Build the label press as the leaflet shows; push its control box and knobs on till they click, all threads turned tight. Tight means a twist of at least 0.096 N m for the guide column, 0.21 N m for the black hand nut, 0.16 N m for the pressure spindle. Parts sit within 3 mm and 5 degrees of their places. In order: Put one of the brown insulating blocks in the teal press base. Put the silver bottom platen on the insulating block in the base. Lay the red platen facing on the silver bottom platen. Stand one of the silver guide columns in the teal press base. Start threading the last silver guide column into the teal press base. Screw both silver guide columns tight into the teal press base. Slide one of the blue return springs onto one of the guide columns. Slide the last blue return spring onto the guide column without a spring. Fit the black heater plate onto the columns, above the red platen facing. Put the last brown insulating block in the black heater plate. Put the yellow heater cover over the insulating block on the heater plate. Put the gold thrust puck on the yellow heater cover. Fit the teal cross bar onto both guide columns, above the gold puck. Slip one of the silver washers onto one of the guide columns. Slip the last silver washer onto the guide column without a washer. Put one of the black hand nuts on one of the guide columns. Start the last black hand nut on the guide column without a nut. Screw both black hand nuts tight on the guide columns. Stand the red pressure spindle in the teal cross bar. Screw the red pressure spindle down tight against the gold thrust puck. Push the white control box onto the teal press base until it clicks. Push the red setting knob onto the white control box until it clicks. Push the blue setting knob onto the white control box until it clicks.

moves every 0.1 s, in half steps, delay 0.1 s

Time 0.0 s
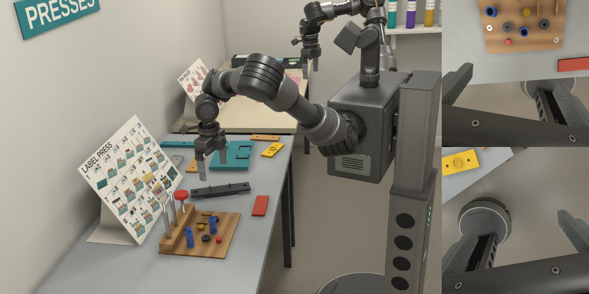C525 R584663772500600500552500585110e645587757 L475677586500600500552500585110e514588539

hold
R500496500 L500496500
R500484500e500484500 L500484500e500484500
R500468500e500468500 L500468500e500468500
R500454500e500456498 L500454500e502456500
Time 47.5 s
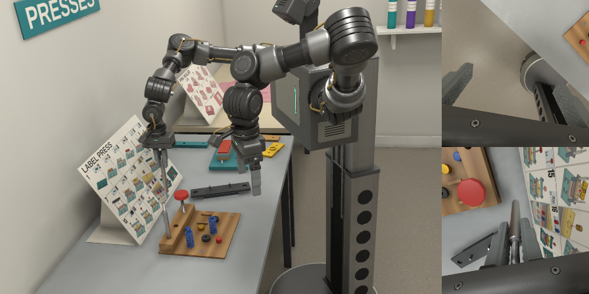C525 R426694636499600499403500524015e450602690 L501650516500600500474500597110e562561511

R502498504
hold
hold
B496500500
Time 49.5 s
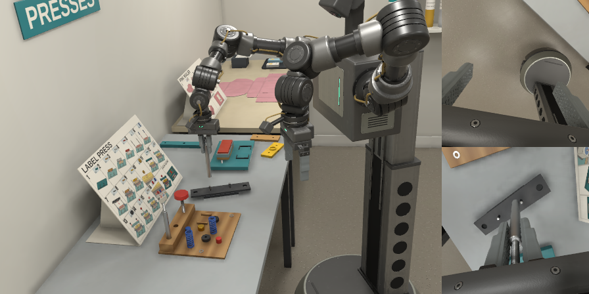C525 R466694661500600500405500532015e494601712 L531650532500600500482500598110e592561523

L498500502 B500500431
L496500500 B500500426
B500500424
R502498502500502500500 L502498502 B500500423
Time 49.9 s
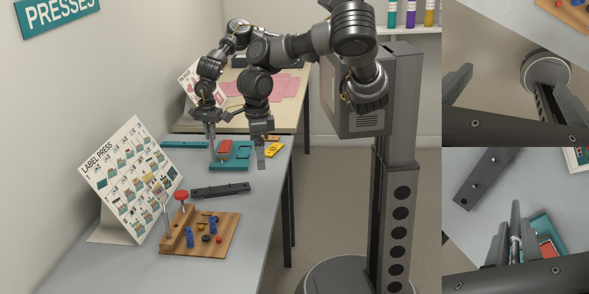C525 R470694691500600499414500550015e507601736 L507650552500600500502500600110e565561530

B500500427
B500500431
R500498498 L502500498 B500500438
B500500446
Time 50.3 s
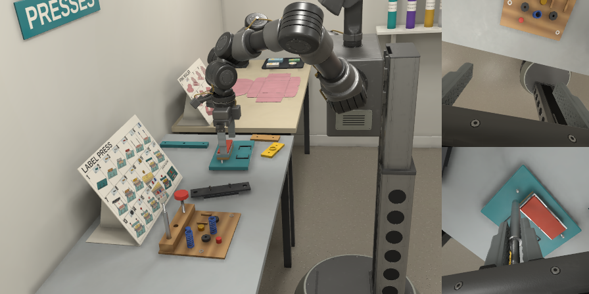C525 R480694720500600499426500567015e528601758 L489650575500600500522500597110e538561545

B500500457
R500496496 L502500496 B500500468
B500500482
R500498496502498500500
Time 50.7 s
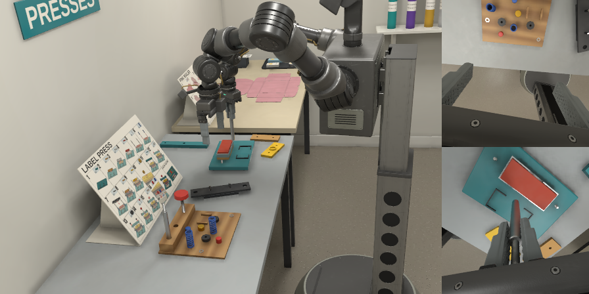C525 R491694740499600499437500578015e542601768 L477650596500600500538500593110e523561556

R499498494 L501500494
hold
hold
hold
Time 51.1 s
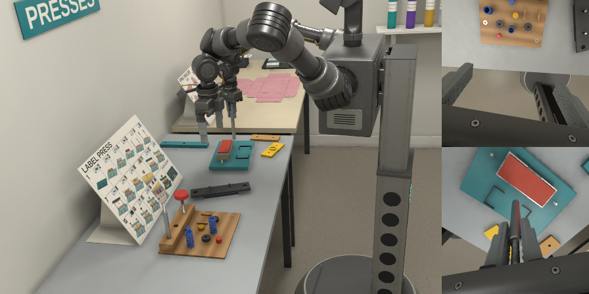C525 R492694741499600500438499578015e543601768 L477650597500600500539500592110e522561557

hold
hold
hold
R500488498
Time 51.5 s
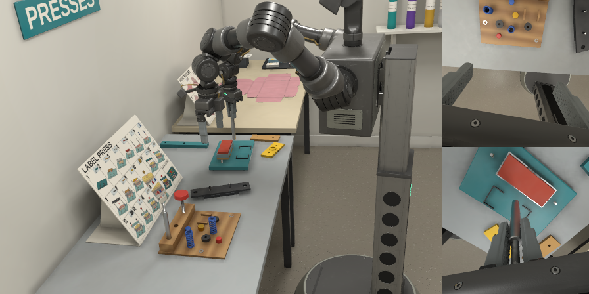C525 R492694741499600500438499578015e543601768 L477650597500600500539500592110e522561557

R500474500
R502456500
R502444504
R496450522500502500500
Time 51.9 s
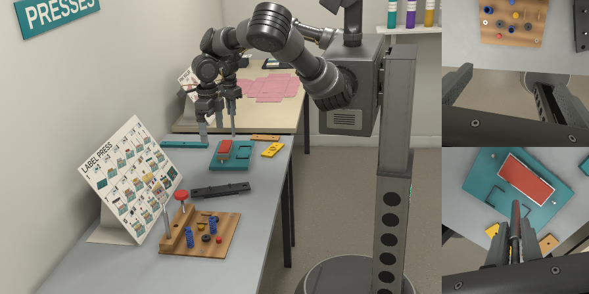C525 R492689741499600500438499578015e544598768 L477650597500600500539500592110e522561557

R490470541
R484512565500504500500
R479552581500504500500
R478572588500506500500
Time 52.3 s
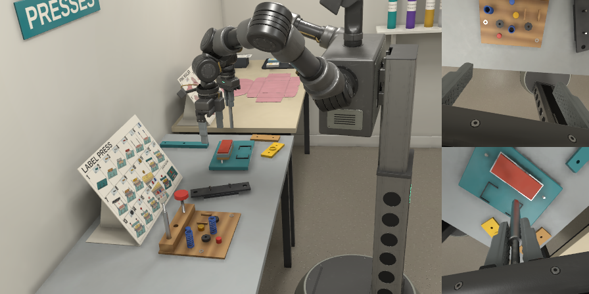C525 R490683748499600500439500579015e546596770 L477650597500600500539500592110e522561557

R479572584
R484566567500504502500e493546509
R490560545
R496544522
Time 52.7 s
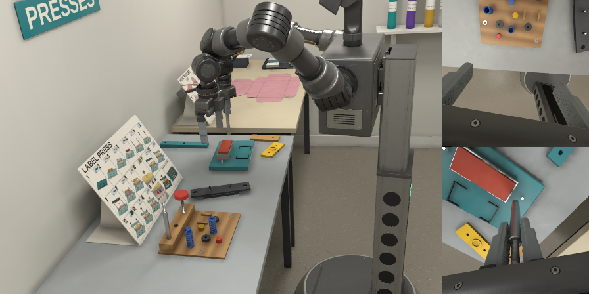C525 R486697764500600500441500581015e544607773 L477650598500600500539500592110e522561557

R499530506
R500514500
hold
hold
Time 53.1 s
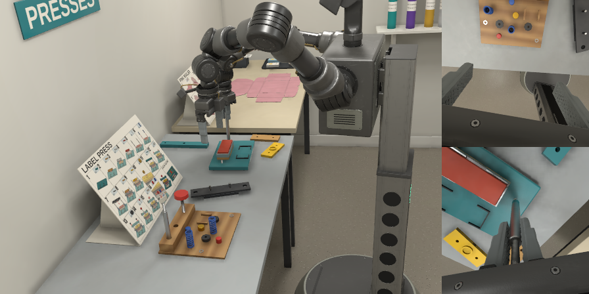C525 R485706768499600500442500581015e543612774 L477650597500600500539500592110e523561557

hold
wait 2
R500502500
R500506500
R500508498500502500500
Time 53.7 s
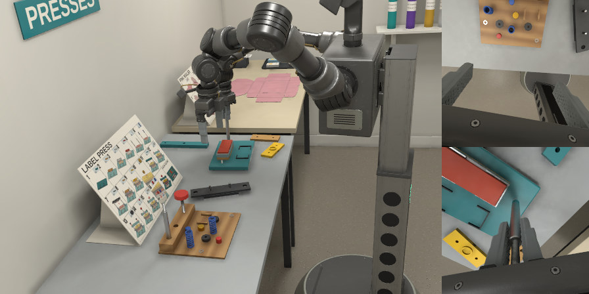C525 R485706768499600500442500581015e543612774 L477650597500600500539500592110e522561557

R500508498
R500508500
R502508500
R502508500
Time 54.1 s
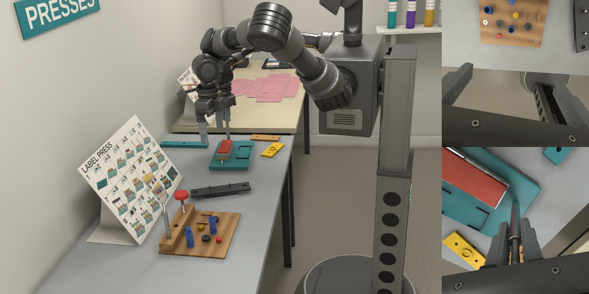C525 R485708768499600500443500582015e543614773 L477650597500600500539500592110e522561557

R500508500
R500506500
R500506500
hold
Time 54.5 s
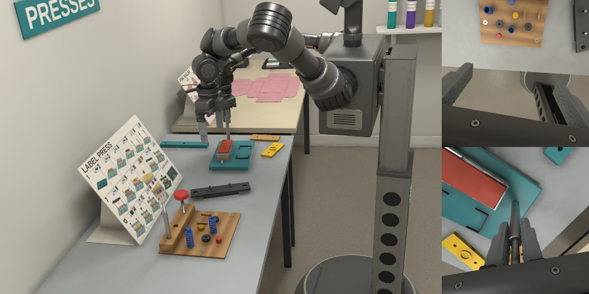C525 R485710768499600499443500582015e543615773 L477650597500600500539500592110e523561557

hold
L500500500
L498498498
L499498490502498502500
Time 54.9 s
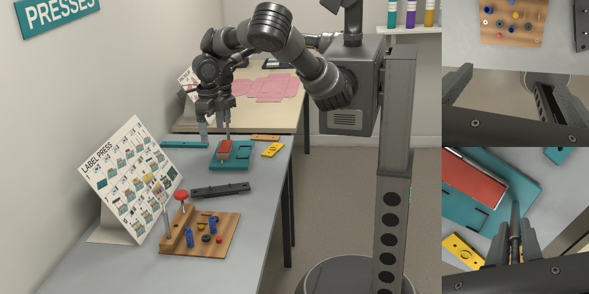C525 R485710768499600499443500582015e542615773 L477650597500600500539500592110e523561557

L498496482504494502500
L496494476504492502500
L495492469504492502500e520504476
L495494463506492504500e527506468
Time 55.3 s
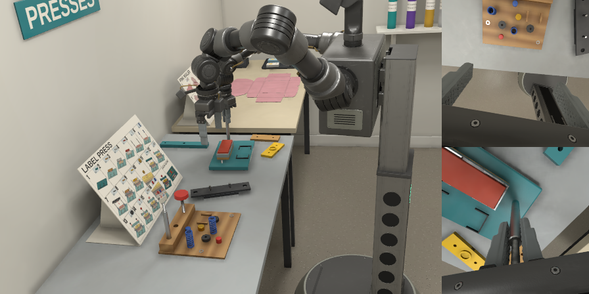C525 R485710768499600500443500582015e543615773 L476649593499600502535498594110e524562553

L496494457508490505500e531510461
L496496451510488505500e532518455
L498500448512486505500e534524451
L500504448512486505500e537530449
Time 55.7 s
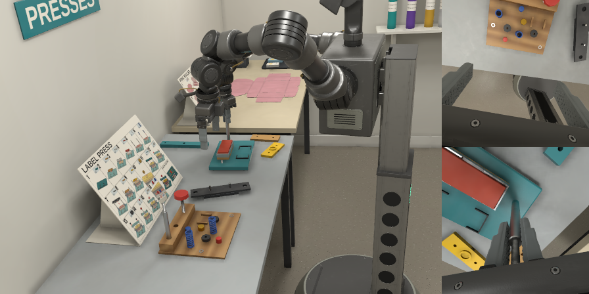C525 R485710768499600499443500582015e542615773 L475648583495599509528493596110e531565545

L501508446514486503500e537536447
L502514448514486503500e535544447
L504522450516486503500e533550447
L506530454518488502500
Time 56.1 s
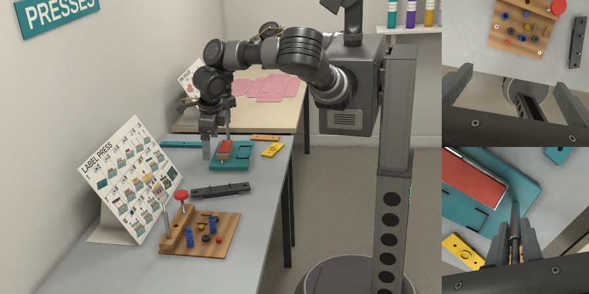C525 R485710768499600500443500582015e542615773 L476650572490598518518484597110e538572534

L505538460520490502500
L505544470520492500500
L502550482520496500500e514576459
L501554494520498500500e505582464
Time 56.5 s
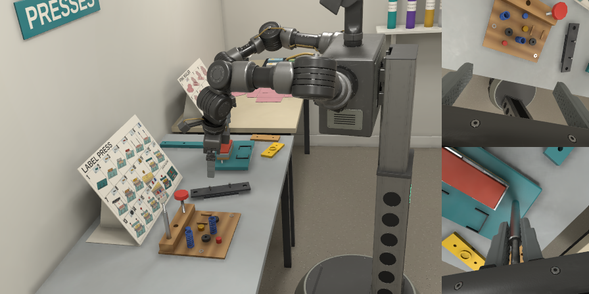C525 R485710768499600500443500582015e542615773 L477658565488594532511469594110e544586523

L499560506520500498500e494588471
L494562518520504498500e486584481
L491560531518508498500e475588488
L488556545518510500500e468584497
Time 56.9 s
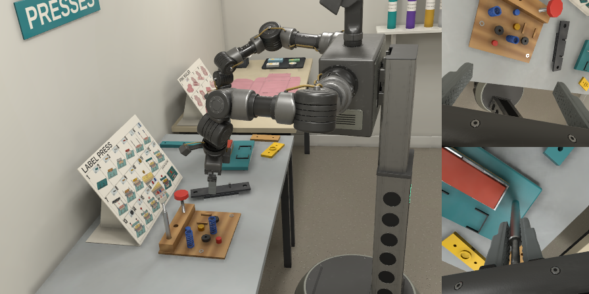C525 R485710768499600500443500582015e542615773 L476669566489589545512457589110e544604517

L485554559516514499500e457576506
L482548567514518499500e447568513
L480542575512520501500e440560523
L477532578508522503500e437548529
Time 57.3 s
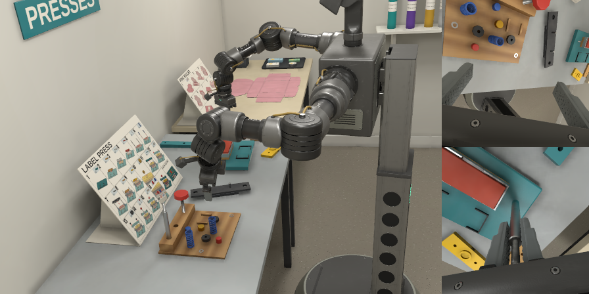C525 R485710768499600500443500582015e542615773 L472682579496582557522445581110e535620517

L479524579504524502500e435536535
L479516579502526504500e430524540
L477510576499526506500e430510542
L478506568496524506500e434494545
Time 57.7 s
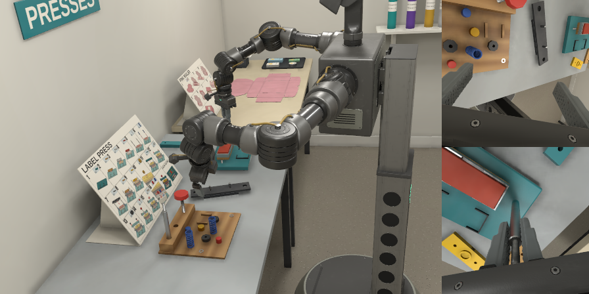C525 R485710768499600500443500582015e542615773 L468686593504580559535443575110e521628525

L479500556490522505500e438486549
L482498545486518505500e444478545
L483500531482514504500e452470542
L485498515478510504500e460462541
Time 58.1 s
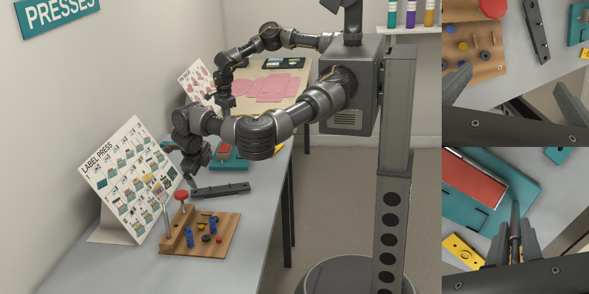C525 R485710768499600499443500582015e543615773 L464687606510584553549449571110e508626535

L484496501476506502500e467456537
L485494491474502502500e473452536
L484492481474500504500e479452532
L482488474473498506500e486452527
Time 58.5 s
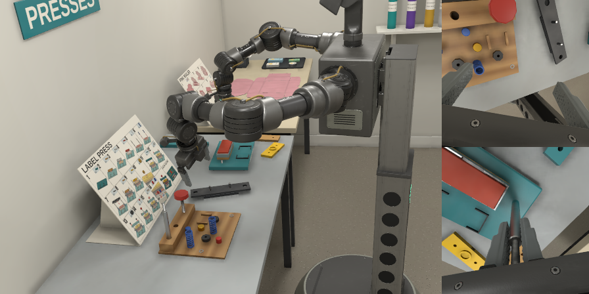C525 R485710768499600499443500582015e543615773 L461687607511592537553463576110e501617543

L482484470473498506500e488452527
L483482466475496506500e492450525
L485480465477494506500e496456520
L485478465479494506500e498460518
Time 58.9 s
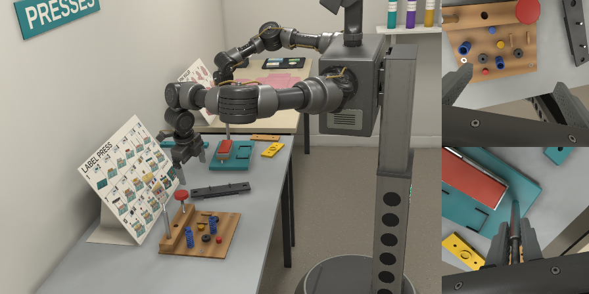C525 R485710768499600499443500582015e543615773 L456683599506598518553482583110e499607548

L487478469482496504500e498464518
L488478471484496505500e501468514
L490480475486494505500e501474510
L492484477490496503500e501480508
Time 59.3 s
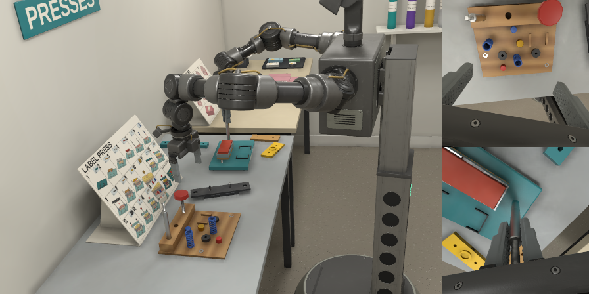C525 R485710768499600499443500582015e543615773 L454679593502600505550494586110e499599551

L493488483492498503500e501484506
L497492490494498501500e502488504
L498496496
hold
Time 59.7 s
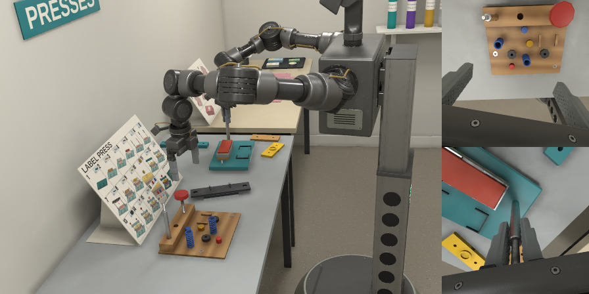C525 R485710768499600500443500582015e542615773 L453676590500600500548500588110e499596552

hold
hold
R500498500
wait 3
R500500500500500500513 L502500498500500502460
L502500500500500502460
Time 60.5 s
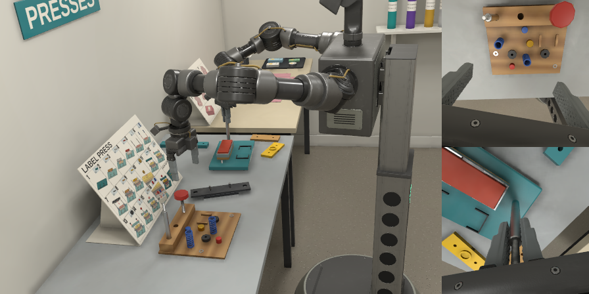C525 R485710768499600499443500582015e543615773 L452676590500600500548500588110e499596553

L500500500500500500460
L500500500500500500460
L500500500500500500460
L500498500500500500463
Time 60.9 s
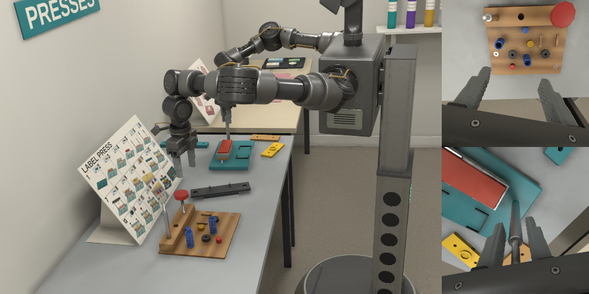C525 R485710768499600499443500582028e542615773 L453676589500600500548500588058e499596552

L500498500
hold
L498502500
R500504500 L490506497
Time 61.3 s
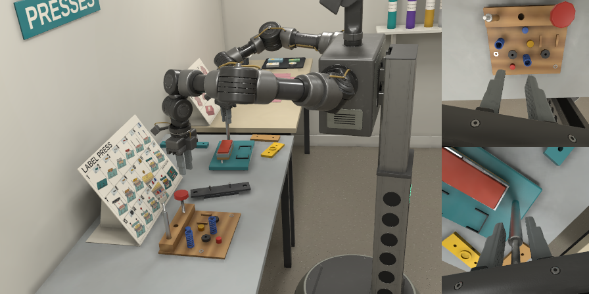C525 R485710768499600500443500582028e542615773 L453676589500600500548500588029e499596552

R502502500500498500500 L475514490
R502490500 L455524482
R500470500 L438532477
R498450500 L424540471
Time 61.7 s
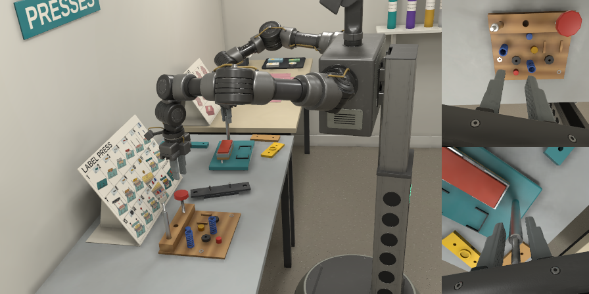C525 R485709768499600500442500581028e543615774 L446680587500600500548500588029e497597555

R500436502 L422546471
R500430500 L442550477500500502500
R508426503 L467548487
R523424512500500498500 L486540495
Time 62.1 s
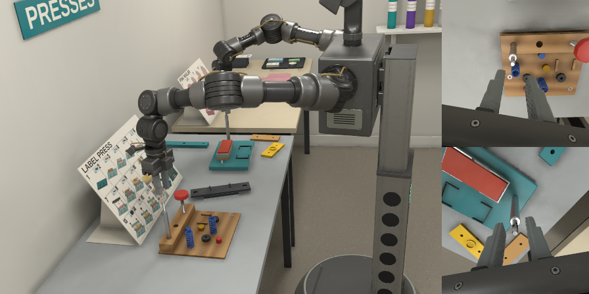C525 R485696768499600499442500581028e544607774 L432690582500600500548500588029e490603564

R546436528 L498524498
R576466549e565460566 L502510500
R599494565e583474585
R606508569
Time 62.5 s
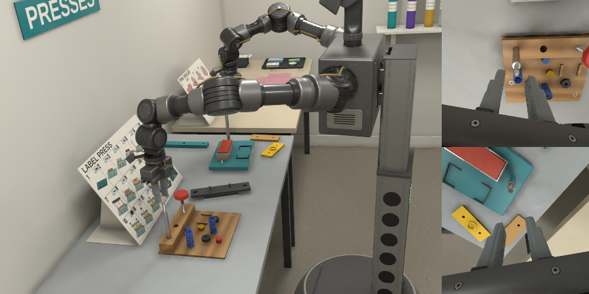C525 R496685775500600500442500581028e553597782 L431695581500600500548500588029e488607565

R606512569
R605512565
R605512563
R605512565e598504555
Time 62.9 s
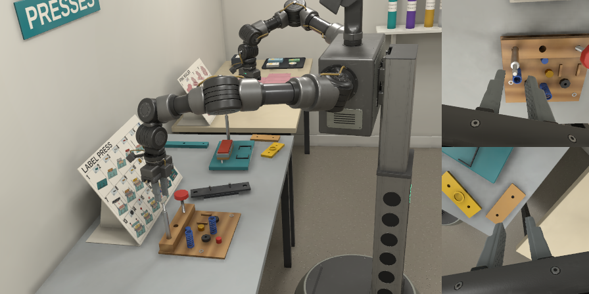C525 R518688790499600500442500581028e573597800 L431694581500600500548500588029e488607565

R605512567e598504547
R605512565
R601510563
R588510556
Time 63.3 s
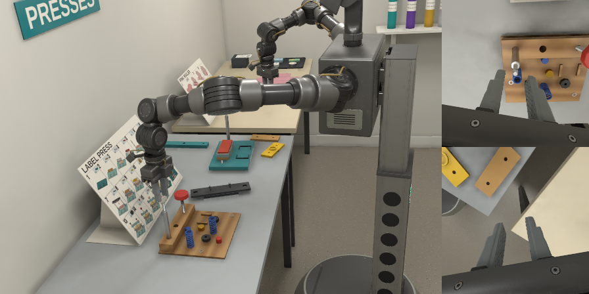C525 R541690804499600500442500581028e595598811 L431694581500600500548500588029e488607565

R568508544502500498500
R548506528
R527502516
hold
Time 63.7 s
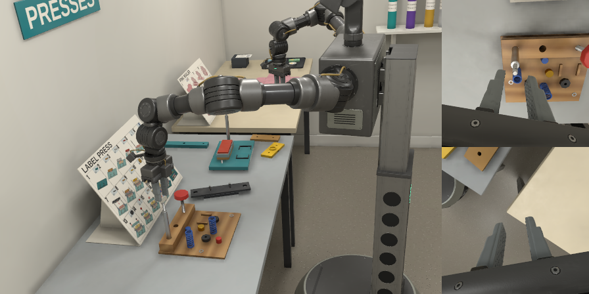C525 R554692812500600500442500581028e610602815 L431694581500600500548500588029e488607565

R502500502
hold
R500500500
L500504500
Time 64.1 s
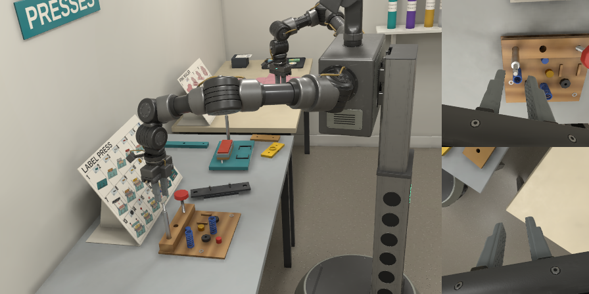C525 R554692812500600500442500581028e611602816 L431694581500600500548500588029e488607565

L500512500
L500526500
L500540500
L500552500e492540501
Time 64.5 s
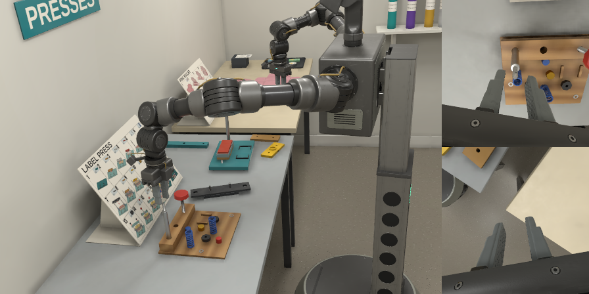C525 R554692812500600500442500581028e611602816 L431698581500600500548500588029e488608565

L500556500e494544497
L502556500e494546501
L500550500e496538500
L500542500
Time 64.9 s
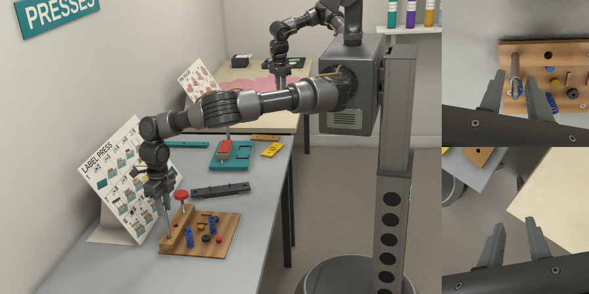C525 R554692812500600500442500581028e611602816 L431710581500600500548500588029e487617565

L500530500
L500518500
hold
hold
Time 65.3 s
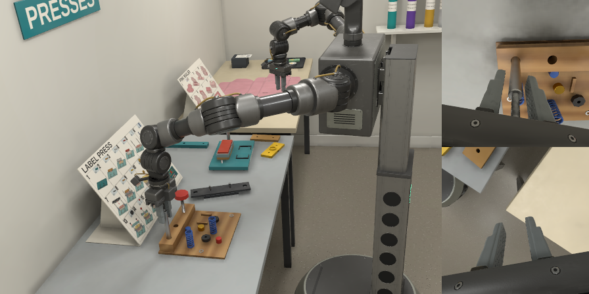C525 R554692812500600500442500581028e611602816 L431715581500600500548500588029e486621566

hold
L500500500500500498471
hold
hold
hold
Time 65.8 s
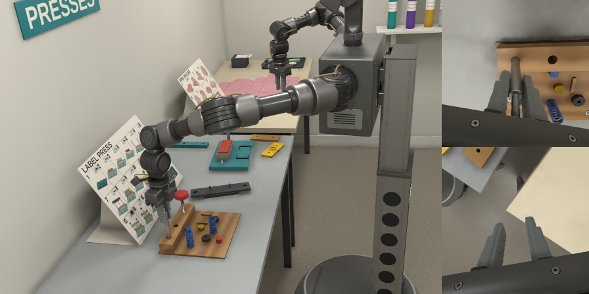C525 R554692812500600500442500581028e611602816 L431716581500600500548500588017e486622567

hold
hold
R492498495500488500503 L502486500
R485498491500472500500 L502472500
R471496481500452500500e469484491 L500450502
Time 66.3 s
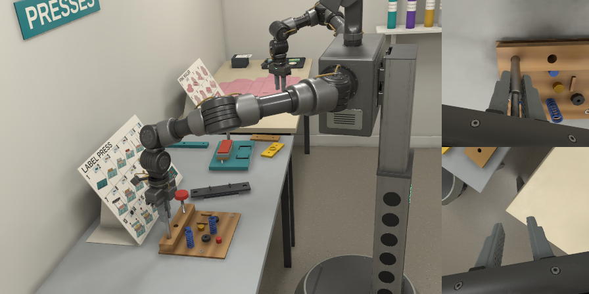C525 R553692812500600500437500578031e611602815 L431714581500600500548500588015e486621566

R462496477500436500500e457480486 L504436504
R456494472500426500500e453486486 L520430522
R456494472500422500500e457500490 L542440544
R456494472500422500500 L567464566500498500500
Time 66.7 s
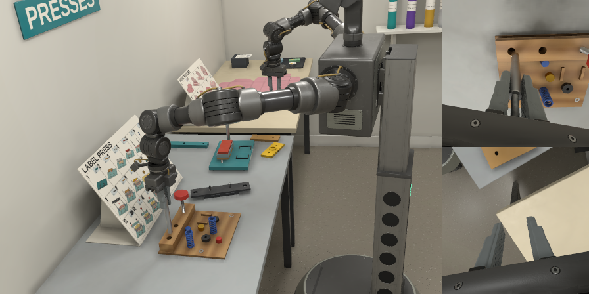C525 R546691808501600500412500547031e603599813 L433703583500600500548500588015e488615564

R458496472500422500500 L583486583
R456494472500422500500 L586498594e504484498
R454494472500424500500 L578500601e492478523
R454496472500424500500e457496482 L567500608500498498500e482484543
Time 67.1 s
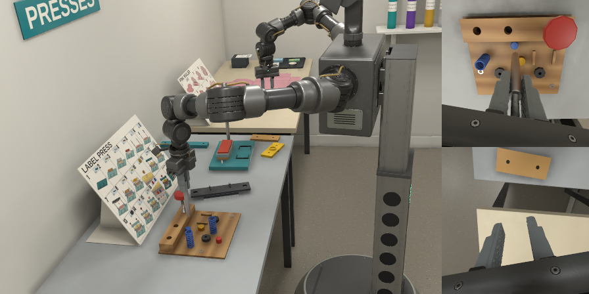C525 R536689801500600501401501485031e593598810 L450699602500600500547500588015e490611560

R456496472500422502500e459500484 L556500615e475492560
R456496472498422502500 L544502622502498498500e469496578
R456494472500422500500 L533500625502498500500e468498594
R456494472500424500500 L525502625500498500500e471498602
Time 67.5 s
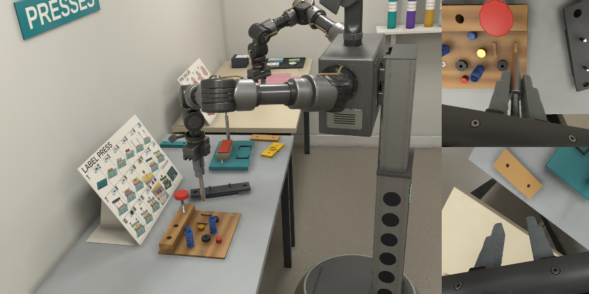C525 R526689795500600500424500435031e584597806 L461699626500600500546500589015e485608572

R456492472500424500500e458496476 L521502624e477500608
R456494472500422500500e460506478 L521500624502498500500e482502611
R456496472500422500500e460500474 L521500626e488504613
R456496472500422500500e459492468 L521500626500498500500e498504618
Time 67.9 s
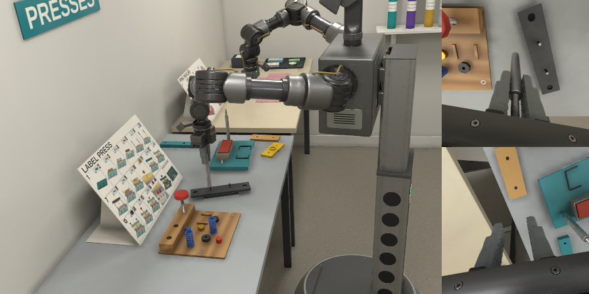C525 R517687789500600500471500404031e575595800 L465700652500600500545500589015e480608594

R456494472500422502500e461490467 L521500624e504506619
R456492470500424502500e462502471 L521500624502498500500e510508617
R456492470500422500500 L521498626502498500500e520508620
R456496472500422500500 L519500624e530506621
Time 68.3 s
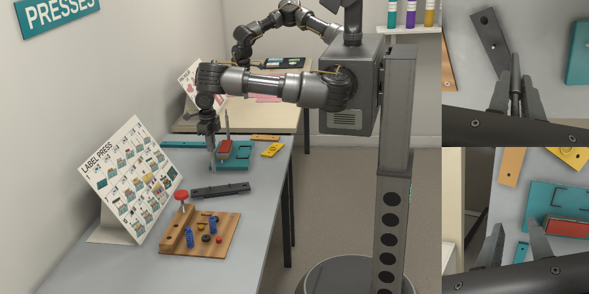C525 R508686783500600500526500404031e566595794 L470700679501600500544500590015e480610620

R454496472500422500500e461500463 L521500624500498500500
R456494470500422500500e463506465 L521500624
R458494470500424500500 L520502620
R458494472500424500500e463502459 L517510604
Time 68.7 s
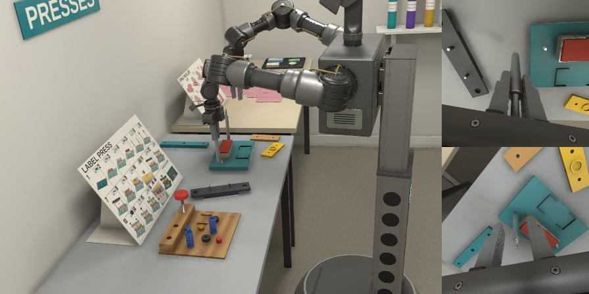C525 R498685777500600500574500433031e558595786 L474700705501600500543500590015e489612646

R458492472500426502500e465504461 L513518579
R464496477500438502500 L506524545502498500500
R472498479500450500500 L501526514
R475504484502458500500 L498518500
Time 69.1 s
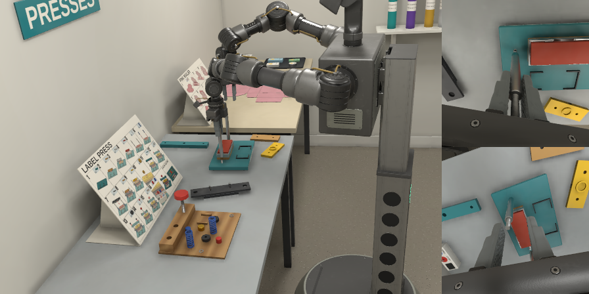C525 R490685772500600499597500476031e551595777 L476705720501600500542499591015e500617665

R477510484500462500500
R483526487500468500500
R487540491500474500500
R492550495500484500500
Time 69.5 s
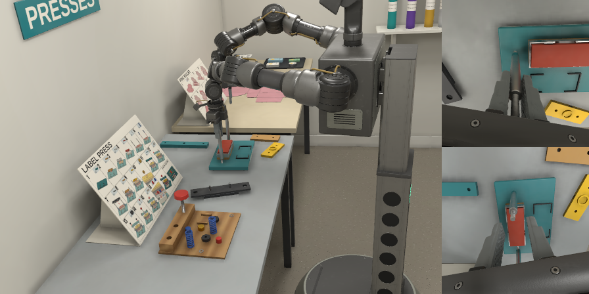C525 R486688769500600500600500501031e546596772 L476706719501600500542499591015e500619665

R496552498
R500554498
R500552500
R500552500
